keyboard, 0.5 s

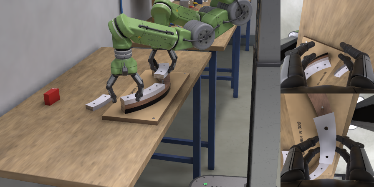R 69 602 1770, -1 100 0, 98 1 -18, 37, tips 18 -26 146, 18 27 146, -18 27 146, -18 -27 146. L -79 595 1455, 0 100 0, -100 0 -6, 66, tips 19 41 147, 18 -41 146, -18 -40 146, -18 41 146. Base. Camera 710, -2 37 93, 100 5 0

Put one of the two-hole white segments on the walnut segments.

R> d3 f1 s6 x15
